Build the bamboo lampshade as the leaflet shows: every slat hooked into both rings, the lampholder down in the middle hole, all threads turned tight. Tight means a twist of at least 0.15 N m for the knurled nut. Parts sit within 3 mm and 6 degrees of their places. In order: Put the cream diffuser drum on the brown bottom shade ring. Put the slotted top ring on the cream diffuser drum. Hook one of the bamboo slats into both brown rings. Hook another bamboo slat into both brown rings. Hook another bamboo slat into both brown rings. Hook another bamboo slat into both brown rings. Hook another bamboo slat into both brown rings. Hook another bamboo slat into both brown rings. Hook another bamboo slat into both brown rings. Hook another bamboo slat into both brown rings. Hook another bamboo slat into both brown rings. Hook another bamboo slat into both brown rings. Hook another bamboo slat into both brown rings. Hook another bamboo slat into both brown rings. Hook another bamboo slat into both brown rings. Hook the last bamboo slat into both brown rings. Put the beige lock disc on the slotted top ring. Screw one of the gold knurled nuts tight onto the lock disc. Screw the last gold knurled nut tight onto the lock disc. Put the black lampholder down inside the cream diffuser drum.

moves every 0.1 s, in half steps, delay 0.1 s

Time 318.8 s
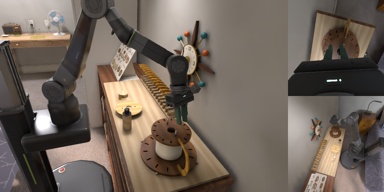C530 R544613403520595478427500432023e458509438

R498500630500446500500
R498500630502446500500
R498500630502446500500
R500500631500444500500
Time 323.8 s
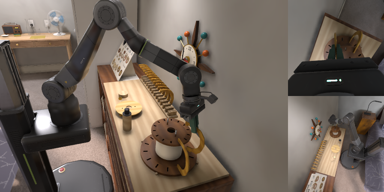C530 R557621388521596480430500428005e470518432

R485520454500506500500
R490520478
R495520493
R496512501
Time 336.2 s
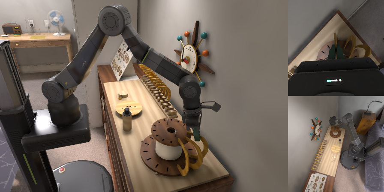C530 R562631390528595489465500406005e475523428

hold
R498498502
hold
hold
hold
R498498502500500500515
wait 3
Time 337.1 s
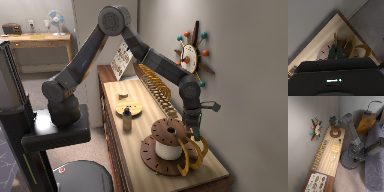C530 R562631390528595489465500406005e475523428

hold
hold
R498490500
R498474500
R497452504
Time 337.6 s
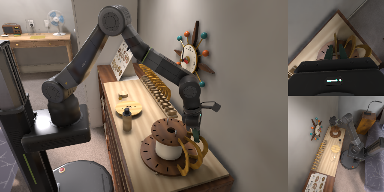C530 R562630390528595489465500406020e475523428

R494428509500498500500
R491422525500496500503
R487444553500492500500
R483470582500486500500
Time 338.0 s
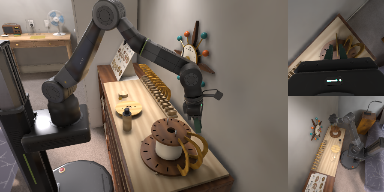C530 R561617392528595490466500406020e469517430

R476490609500480500500
R471496625500478500500
R470498629502478500500
R470500629502478500500
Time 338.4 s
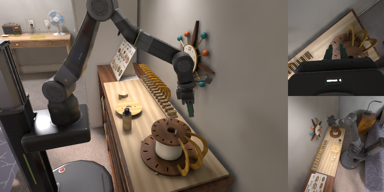C530 R557613414529595493479500402023e462511440

R470500629500476500500
R470500629500476500500
R470500629502478500500
R472500629502478500500
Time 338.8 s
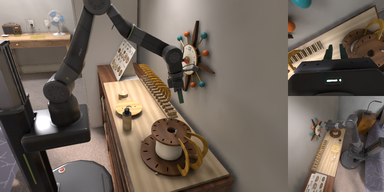C530 R551614442530595498496499400023e455508450

R470500629500476500500
R470500627500476500500
R470498627502478500500
R471500623502478500500
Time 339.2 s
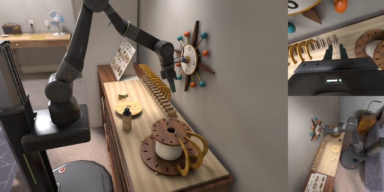C530 R544614470529596503513499401023e451506460

R473502615502480500500
R479510596502482500500
R485528566502488500500
R491546537500494500500
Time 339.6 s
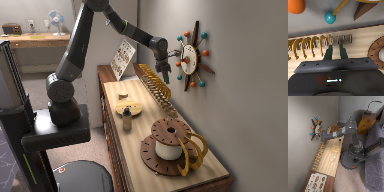C530 R539616497528596508529500404023e450508470

R495558515500496500500
R497558504
R498544498
R498526498502500498477
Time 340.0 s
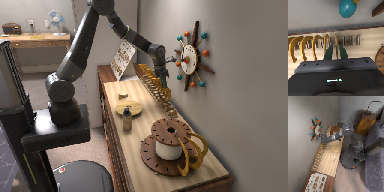C530 R538627500528596509531500405023e454511474

R496512497
R496502497500500500500
hold
hold
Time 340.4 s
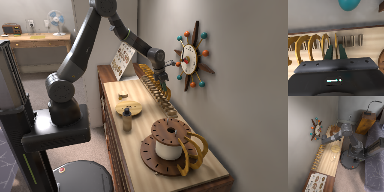C530 R538631500528595509531500405008e456513474

hold
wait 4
R500500498
hold
hold
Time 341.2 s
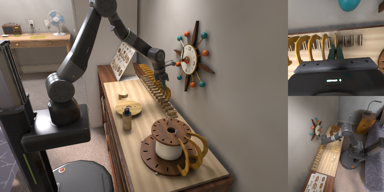C530 R538631500528596509531500405005e456513474

R498500498
hold
R498498498
R498484498
R498466500
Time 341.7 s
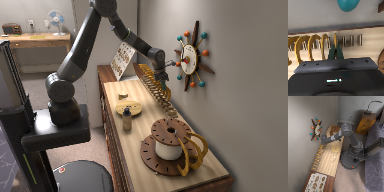C530 R538630500528596509531500405005e455512474

R498448498
R499442496
R504454478500502500500
R509474457500504500500
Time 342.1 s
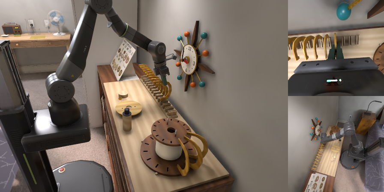C530 R538620499528595509531500405005e451509471

R515488426500506500500
R523492398500506500500
R526492383500508500500
R528494379500508500500
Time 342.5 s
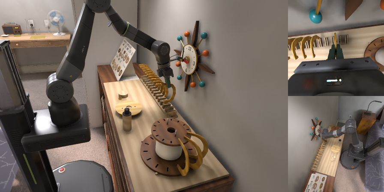C530 R542617481528596508527501404005e451507465

R528496379498508500500
R530496382498508500500
R532496384498508500500
R534500382500508500500
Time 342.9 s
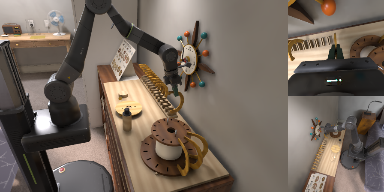C530 R549617455529596507521500402005e455508455

R538506383500508500500
R541510386498508500500
R537512387498508498500
R531516386498508498500
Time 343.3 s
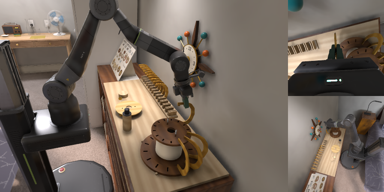C530 R558618430529596505516500401005e463512445

R522516392500508500500
R515516405500508500500
R508514428
R506516450498504498500
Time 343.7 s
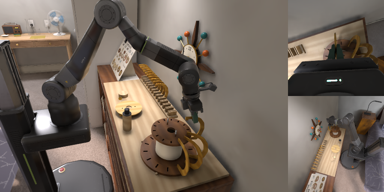C530 R563623406529596504510501401005e471519433

R502518472
R500520490
R498514500
hold
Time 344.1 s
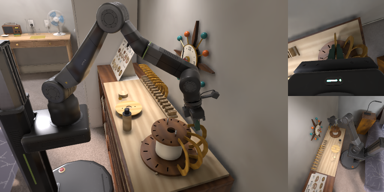C530 R564627402530595503509500400005e473521431

hold
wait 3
R498496502
hold
hold
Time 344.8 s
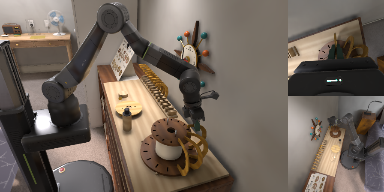C530 R564627403530595503509500400005e474521431

hold
R498500502
R495502503
R495504503
R498504502
R498508500
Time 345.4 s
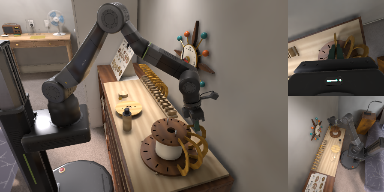C530 R564628403530595503509500400005e474521431

R498508502
R498508502
R498506502
R498506502500500500500
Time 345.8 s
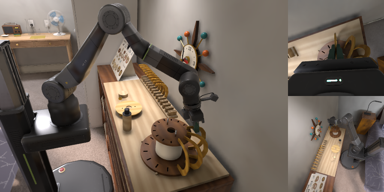C530 R564630403530595503509500400005e475522431

R498504502
R498502502
hold
hold
R498498502
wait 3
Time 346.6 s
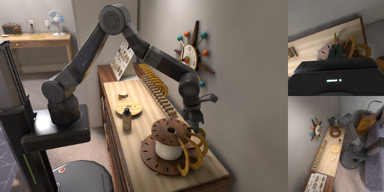C530 R564631403530595503509500400005e475522431

R498498502500500500515
hold
hold
hold
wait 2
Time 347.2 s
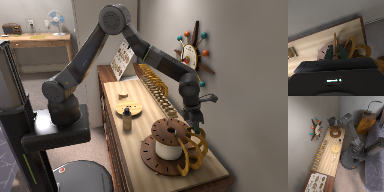C530 R564631403529596503509500400020e475522431

R498494500
R498478500
R496456501
R494432507
R494422519500500500503
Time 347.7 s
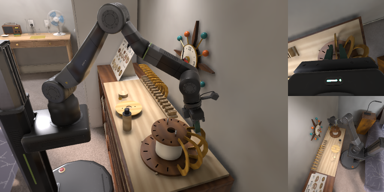C530 R564626403529596503509500400020e473520431

R487438546500498500500
R479466575500494500500
R471486602500492500500
R466496620500492500500
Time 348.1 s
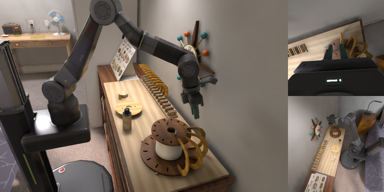C530 R561614412530595503511500401023e466514436

R464498625500494500500
R464498625500494500500
R464500625500492500500
R464500627502492500500
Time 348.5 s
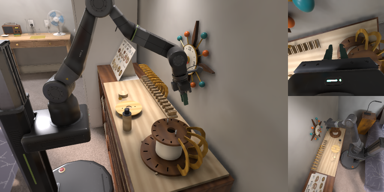C530 R554614438529596504516500401023e458509447

R464500625502492500500
R465500623500492500500
R465500623500492500500
R464500625502492500500
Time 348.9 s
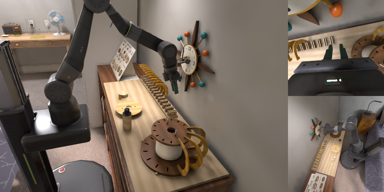C530 R546614469529596506522499402023e451507460

R464498625502492500500
R465500622502492500500
R467502612500492500500
R472508596500494500500
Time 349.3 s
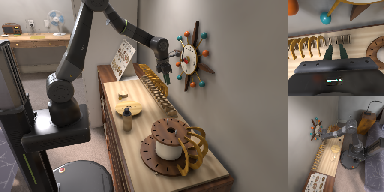C530 R539614493528596508527500404023e448507467

R480526569502496500500
R487544542502496500500
R493556517
R495558503
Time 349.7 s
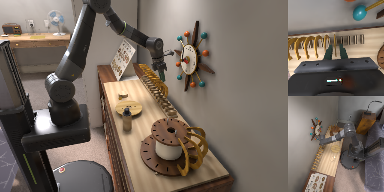C530 R535620509528596509531500405023e449510475

R498546498
R498530498500500500477
R498514498
hold
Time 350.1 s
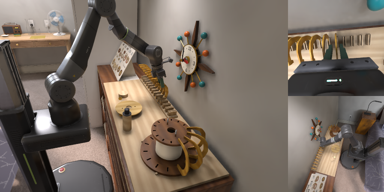C530 R535631510528596509531500405023e454513479

hold
hold
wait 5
R498498498
R499500496
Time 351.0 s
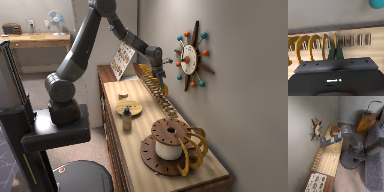C530 R535631510528596509531500405005e454513479

hold
hold
R498496498
R498480498
R498462498
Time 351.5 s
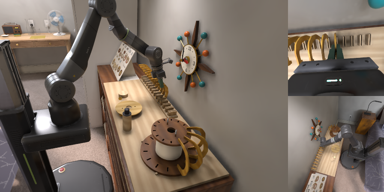C530 R535631510528596509531500405005e454513479

R498446498
R499444494
R503460474
R510480451
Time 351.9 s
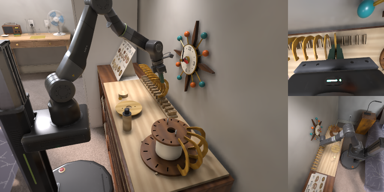C530 R535620508528596509531500405005e449509474

R518492420500498500500
R523496395500496500500
R524496382500496500500
R524494380500496500500
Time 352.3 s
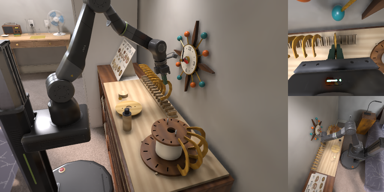C530 R539618493528596510532500405005e450508468

R526494381500496500500
R528496381498494500500
R530496384498492500500
R530496384500490498500
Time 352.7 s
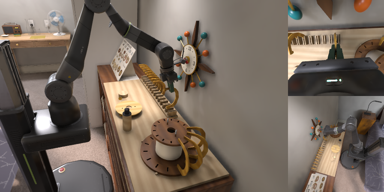C530 R545617467527596511536500407005e453507457

R530494384500488498500
R532494384498488500500
R534496384498486500500
R535500389500484500500
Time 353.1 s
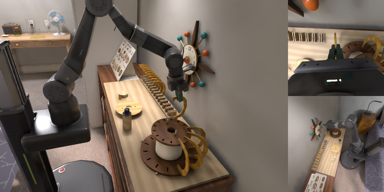C530 R552617442526596513544500410005e459510446

R529512398500486500500
R522524413
R512532439
R505536464498502500500
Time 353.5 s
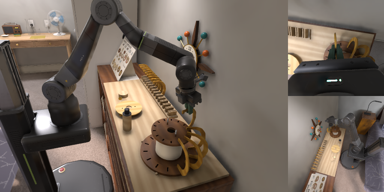C530 R559620418525596516552501415005e469517434

R501532486
R499524496
R498512500
hold
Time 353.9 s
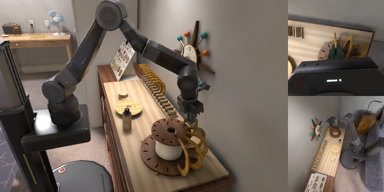C530 R560627415525596515552500414005e472519433

hold
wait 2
R497498504
R495498505
hold
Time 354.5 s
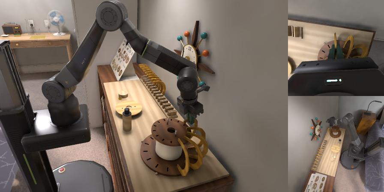C530 R560627415525596515552500414005e472519433

hold
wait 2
R498502500
R498504500
R500506502500502498500
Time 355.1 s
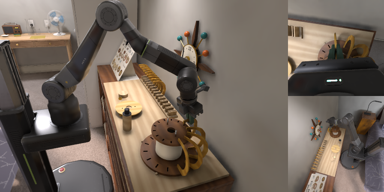C530 R560628415525596515552500414005e472519433

R498506502
R498508502500500500500
R498508502
R498508502
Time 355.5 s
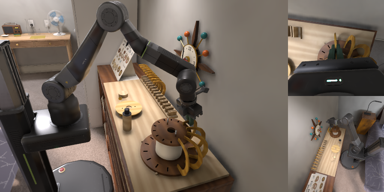C530 R560630415525596515551500414005e473520433

R498506502
R498504502
R498502502
hold
hold
R498498502
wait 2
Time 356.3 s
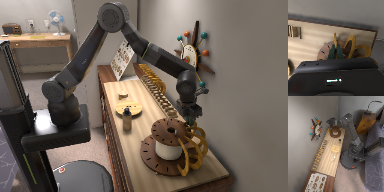C530 R560631415525596515551500414005e474521433

hold
R498498502500500500515
hold
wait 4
R498492500
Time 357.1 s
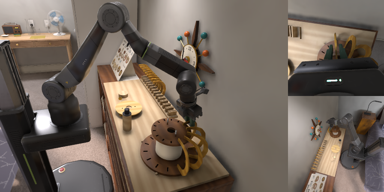C530 R560631415525596515551500414020e474521433

R498474500
R497452504
R494428509
R491424523500502500503
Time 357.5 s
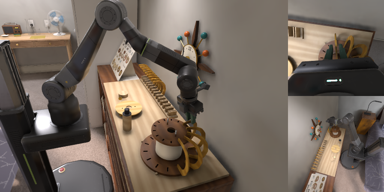C530 R560624415525596515551500414020e471519433

R484444548
R478470577500504500500
R471488604500506500500
R466496620500508500500
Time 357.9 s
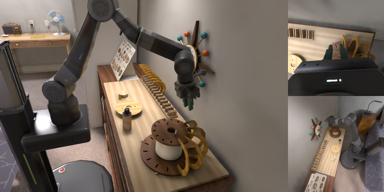C530 R556614431526596514548500412023e462511441

R465498623500508500500
R465500623500508500500
R465500623500508500500
R465500623502506500500
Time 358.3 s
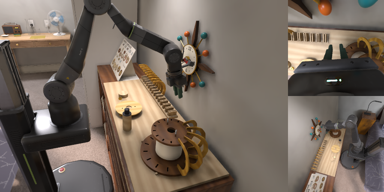C530 R549614454526596512543500410023e456508450

R465498623502506498500
R465500622500508500500
R465500622500508500500
R465500622502506500500
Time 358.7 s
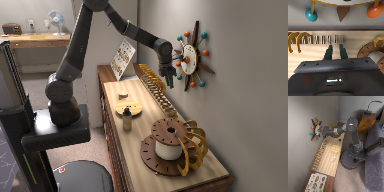C530 R541614485527596510537499407023e449506463

R465498622502506500500
R466500618500508500500
R470502608500506500500
R474512591502504500500
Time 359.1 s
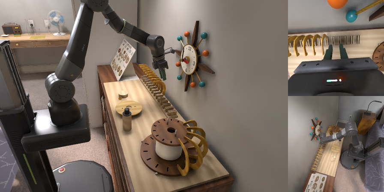C530 R535614507528596509533499406023e447507471

R481530562502504498500
R489546534
R496558511
R498558502
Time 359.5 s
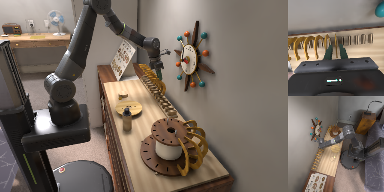C530 R532622520528595509531500405023e448511480

R498544498
R496524497500500500477
R496508497
R498502498
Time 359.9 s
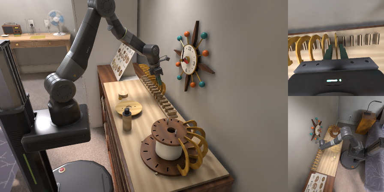C530 R531630520528596509531500405010e452514483

hold
hold
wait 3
R498482498
R498462498
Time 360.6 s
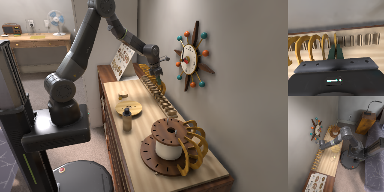C530 R532630520528596509531500405005e452514483

R498444498
R500442492
R504458472500496500500
R508478449500492500500
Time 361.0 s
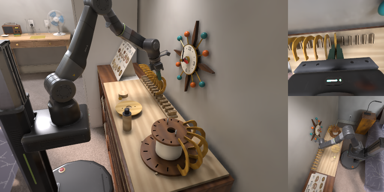C530 R532621519528595509531500405005e448511480

R515490417500486500500
R517492393500482500500
R520492382500480500500
R520490382500480500500
